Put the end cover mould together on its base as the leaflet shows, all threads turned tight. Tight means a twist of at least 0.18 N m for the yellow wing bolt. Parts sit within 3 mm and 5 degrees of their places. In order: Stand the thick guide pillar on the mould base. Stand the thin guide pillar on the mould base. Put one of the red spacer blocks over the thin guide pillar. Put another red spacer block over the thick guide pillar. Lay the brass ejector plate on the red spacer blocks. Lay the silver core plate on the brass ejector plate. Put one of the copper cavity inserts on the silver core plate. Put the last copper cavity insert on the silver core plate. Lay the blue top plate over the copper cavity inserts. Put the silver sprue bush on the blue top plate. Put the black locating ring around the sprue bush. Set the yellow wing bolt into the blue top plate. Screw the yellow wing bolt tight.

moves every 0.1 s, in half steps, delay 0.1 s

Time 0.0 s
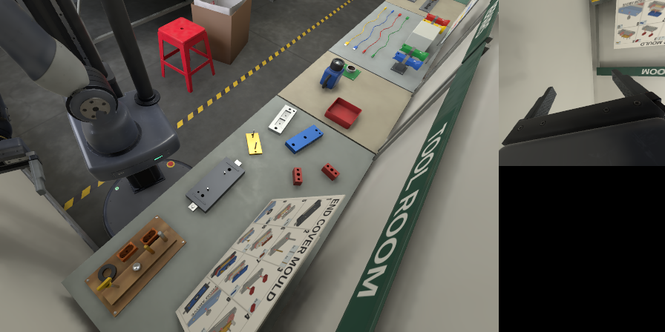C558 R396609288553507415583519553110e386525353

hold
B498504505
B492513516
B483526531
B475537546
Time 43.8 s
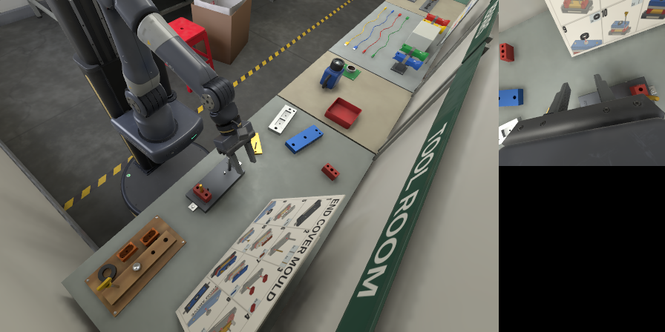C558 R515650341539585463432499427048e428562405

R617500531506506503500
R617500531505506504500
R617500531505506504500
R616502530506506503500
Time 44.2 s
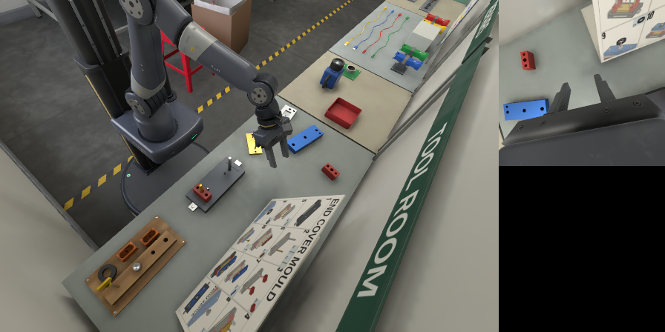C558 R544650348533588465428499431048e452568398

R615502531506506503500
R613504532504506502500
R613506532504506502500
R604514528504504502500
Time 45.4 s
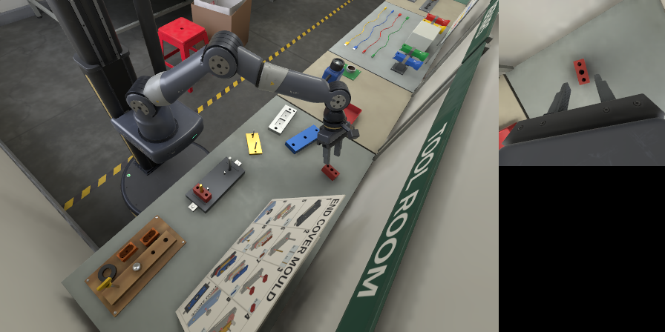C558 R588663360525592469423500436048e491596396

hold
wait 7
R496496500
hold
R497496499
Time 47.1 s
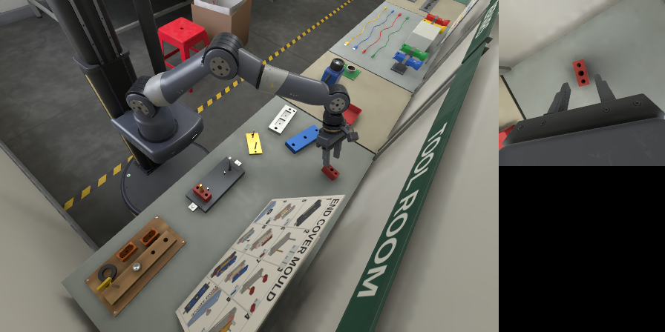C558 R588666359525592469423500436048e492598396

R508532486
R507530489
R505524493
R503516494
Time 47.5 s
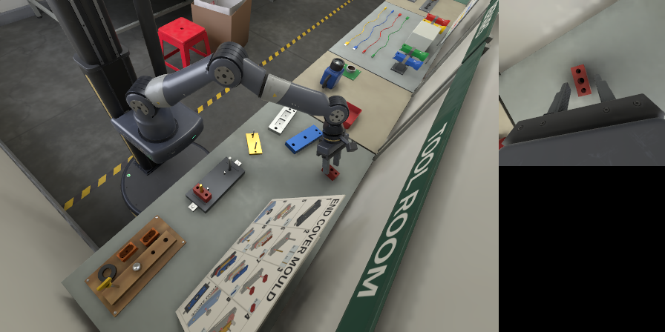C558 R590674356525592469423500436048e495603394

R500508496
hold
hold
R497498499500502500460
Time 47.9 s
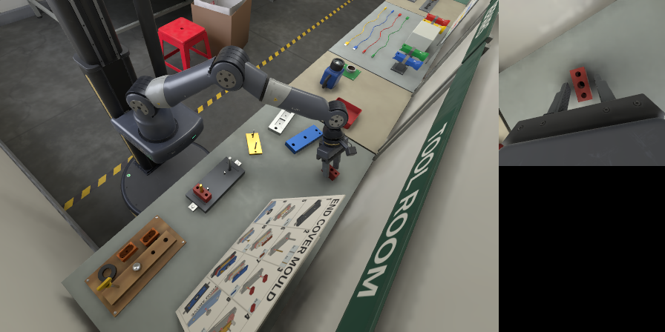C558 R591676355526592469423500436048e496604393

R497498499500502500460
R498498501500500500460
R498496501499500498461
hold
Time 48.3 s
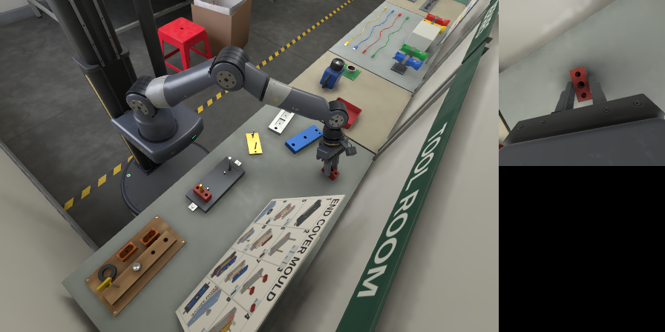C558 R591676355525591468422500437026e496604393

hold
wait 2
R493482500
R488468500500498500500
R477464500
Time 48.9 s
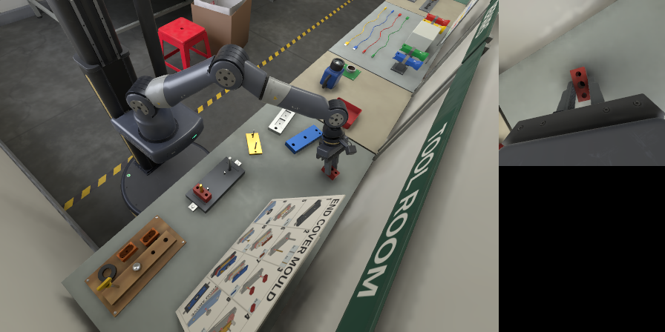C558 R591674355526591468422500437025e495604393

R467470498
R450470497500498500500
R434468497500496500500
R412468495502494499500
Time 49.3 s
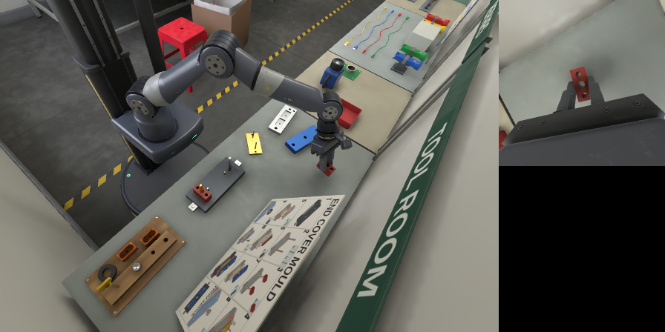C558 R582668355526591469424500435025e489595394

R396470496501492502500
R387468496501492502500
R384470495500494500500
R384470495500494500500
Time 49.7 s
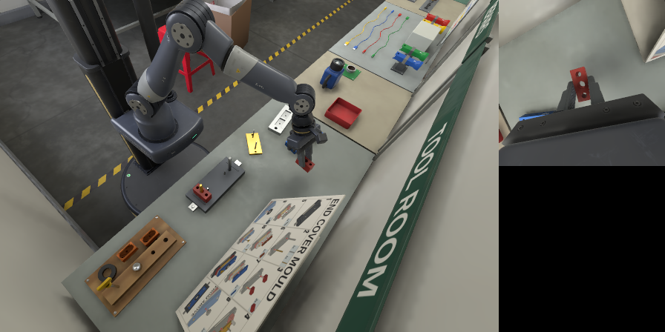C558 R560661354528591471428500431025e471578395

R382470496501494502500
R384470495501494502500
R384470495500492500500
R382470496500492500500
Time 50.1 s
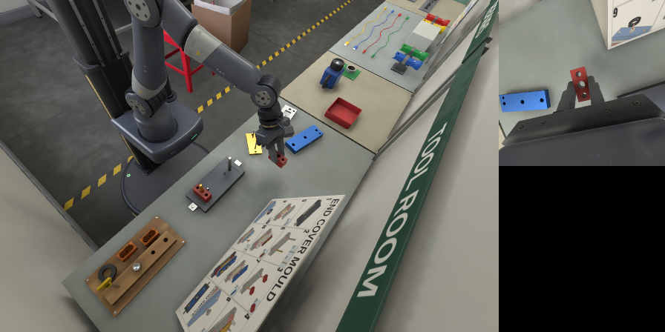C558 R535655353530591472431501427025e450567399

R387472496501494502500
R396474496499494503500
R405476495498494501500
R419484496500496500500
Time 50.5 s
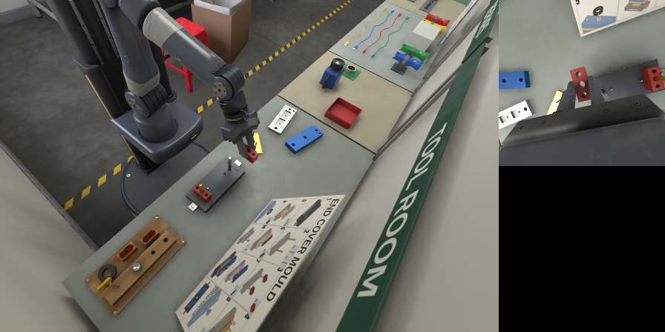C558 R508649352532591474436500423025e424562409

R435490496501496502500
R460500498
R478508499
R490508499500500500500
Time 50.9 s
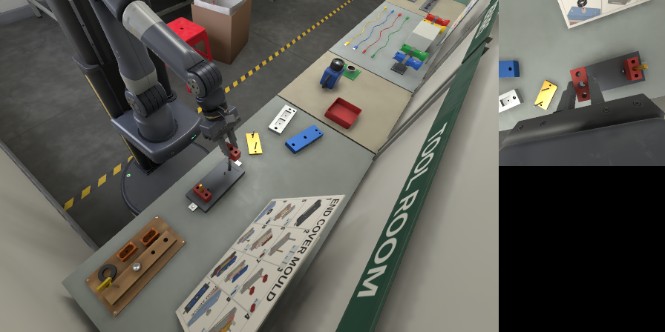C558 R499649352532591475437500422025e418562413

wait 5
R497500499
hold
hold
R500498500
hold
hold
hold
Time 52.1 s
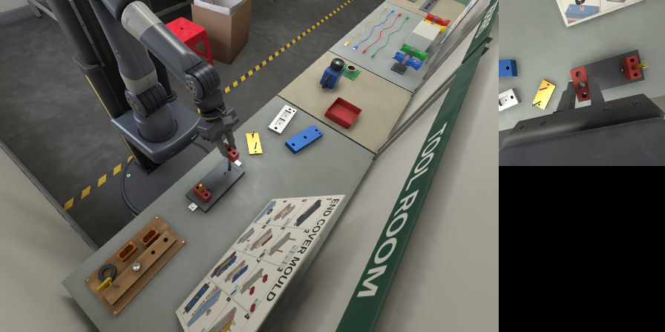C558 R498649352532591475437500422025e418562413

hold
R500500500
hold
R500500500
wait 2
R500502500
R500506500
R499508498
R499510498
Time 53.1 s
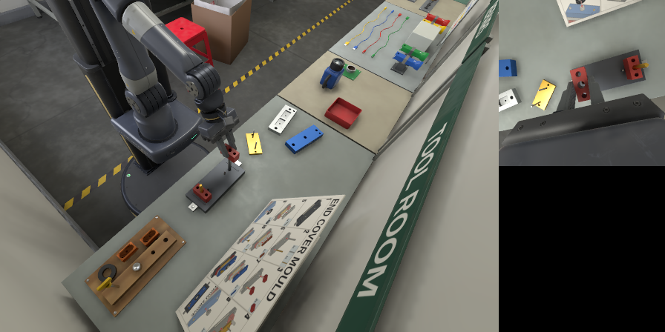C558 R499650352532591474437500422025e418562413

R500510500
R500510500
R498508501
R497508499
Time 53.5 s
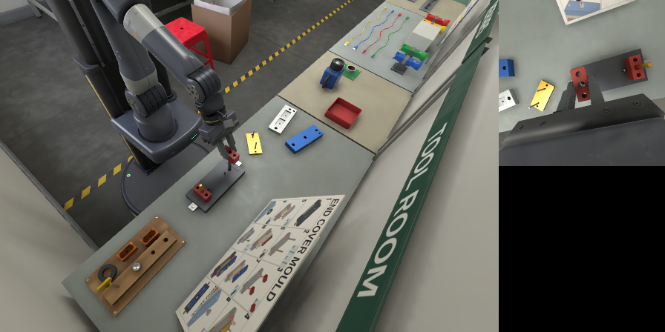C558 R499653352532591474437500422025e419562412

R499510498
R500512500
R500510500
R498510501
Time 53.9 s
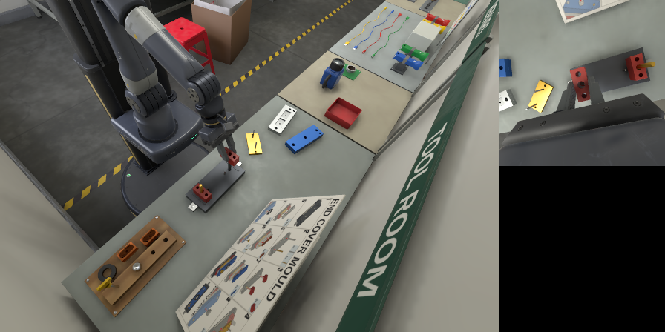C558 R499655352532591474437500422025e420562411

R497508499
R499508498
R500510500
R500510500
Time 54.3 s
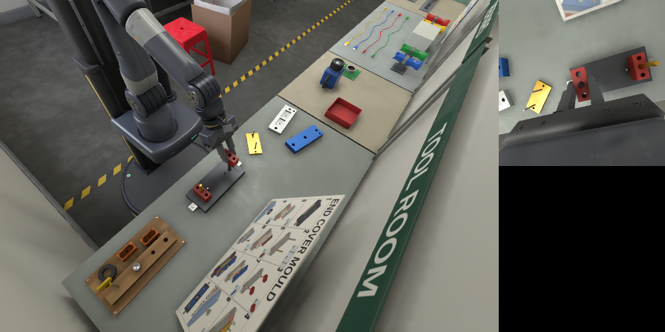C558 R498657352532591474437500422025e421562411

R498510501
R498510501
R500510500
R499510498
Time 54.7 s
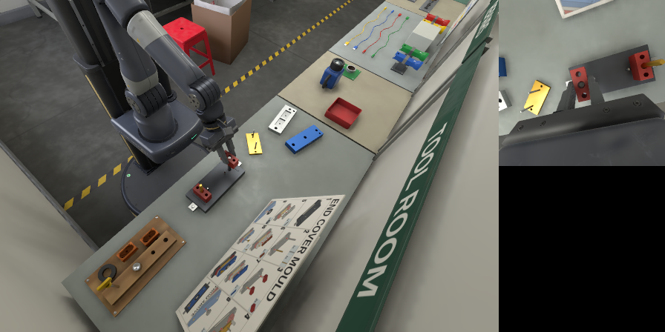C558 R498660352532591474437500422025e422562410

R499510498
R500510500
R498510501
R498508501
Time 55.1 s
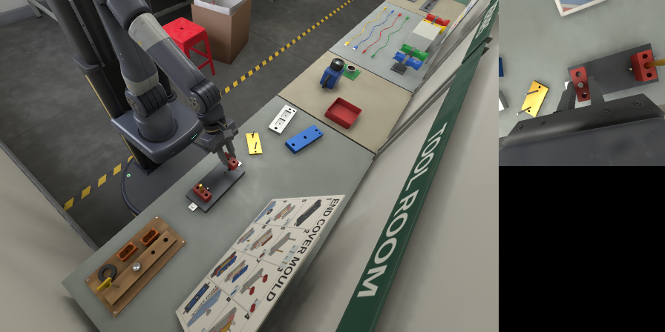C558 R499662352532591474437500422025e424562409

R499510498
R499510498
R498510501
R498508501
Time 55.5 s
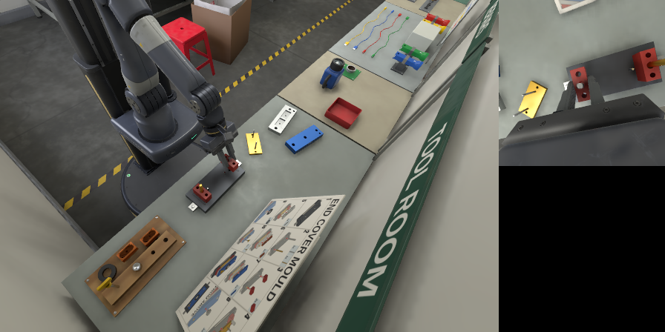C558 R498664352532591474437500422025e425562408

R500508500
R499510498
R497510499
R498510501
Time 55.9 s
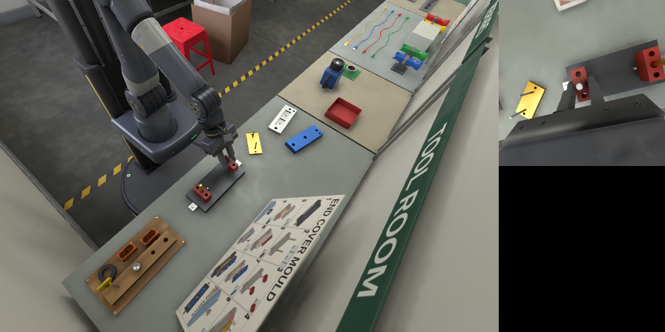C558 R498667352532591474437500422025e426562407

R498510501
R500510500
R500510500
R498510501
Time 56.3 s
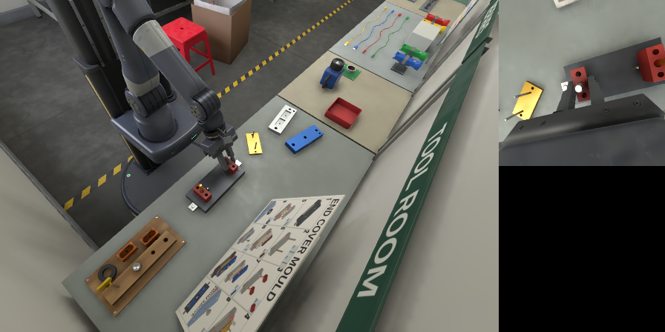C558 R498669352532591474437500422025e428562406

R497510499
R497510499
R498506501
R498502501
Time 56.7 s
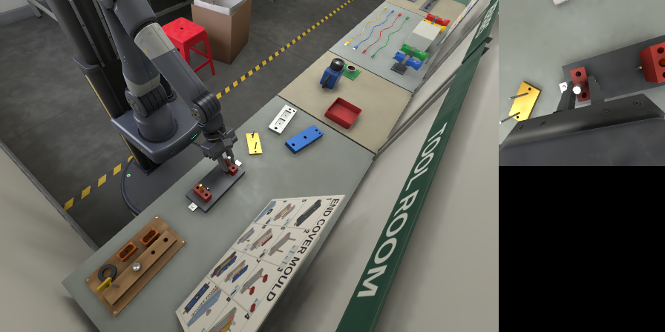C558 R498671352532591474437500422026e429562405

hold
hold
R500498500
hold
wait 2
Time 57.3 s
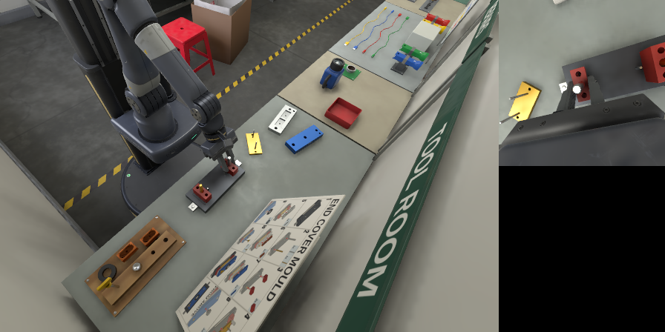C558 R499671352532591474437500422025e429562405

R499500498499500498510
R499500498499500498509
R498500501500500500500
hold
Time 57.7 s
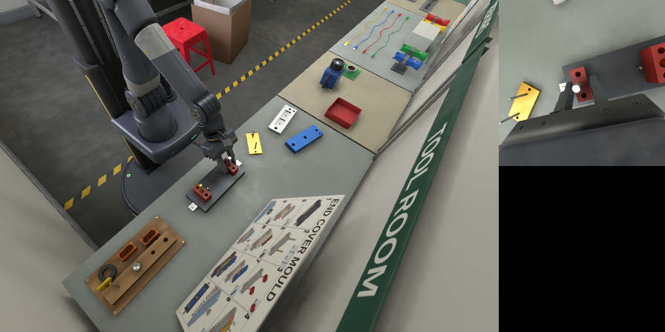C558 R499672352532591474437500422035e429562405

hold
hold
R493484504
R485466511501500502500
R483456514
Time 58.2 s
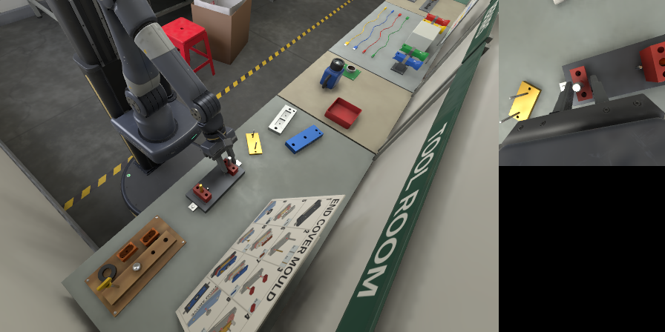C558 R498669352532591474437500422034e425562407

R485458518501502502509
R490470531505510504500
R498482545509520508516
R507498552510526510500
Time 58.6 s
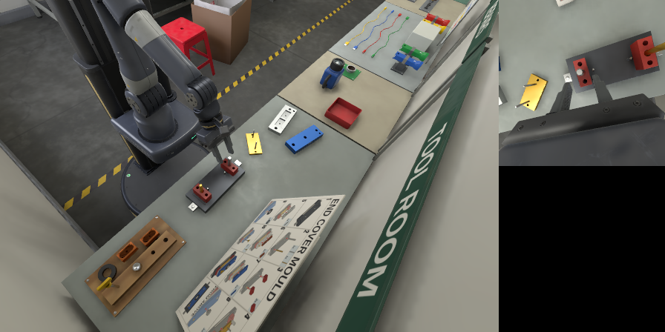C558 R495662357529592475434500424043e419562412

R513508555511530512511
R529514562517538513500
R549516569522546515510
R566514566526550513500
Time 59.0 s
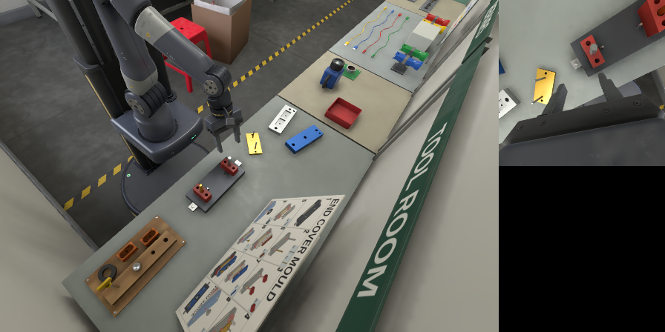C558 R498663369515596479419500442063e423562410

R573510555525548511500
R570506541523542508500
R561504529519532505500
R543502519513522502500
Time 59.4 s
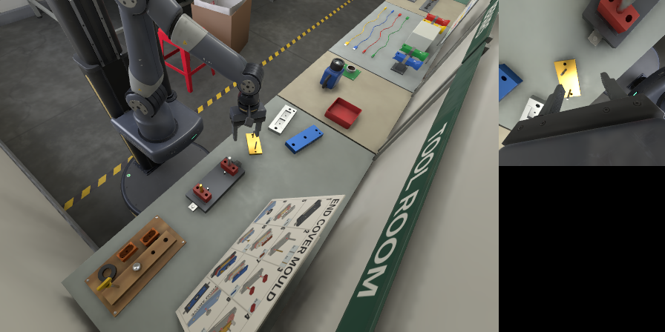C558 R514665382501600493404500474072e442564405

R528502512509514499500
R512500505504506500500
R504498500502502499500
hold
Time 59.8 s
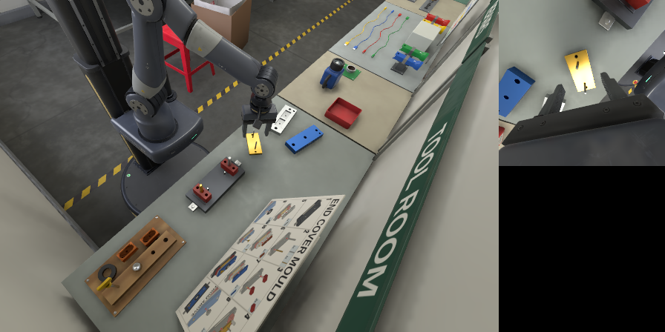C558 R521666385500600500401500485072e449567404

hold
hold
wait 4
R497516499
R497532499
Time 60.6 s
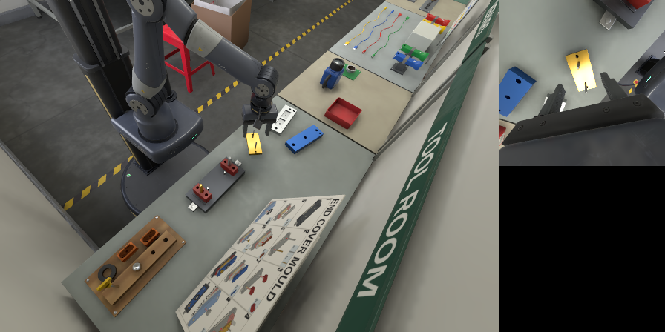C558 R521666385500600500401500485072e449567404

R497540499
R497540499
R498538501
R498536501
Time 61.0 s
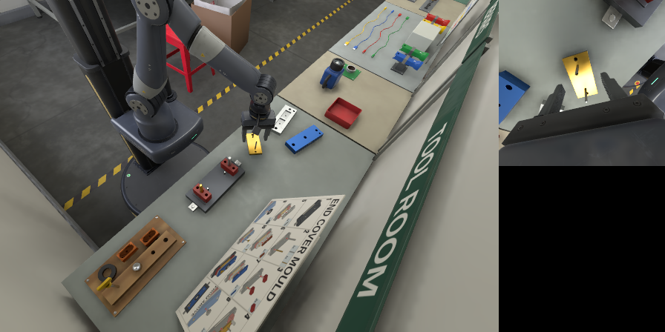C558 R521673385500600500401500485072e453568403

R500528500
R499518498
R497510499
R497504499
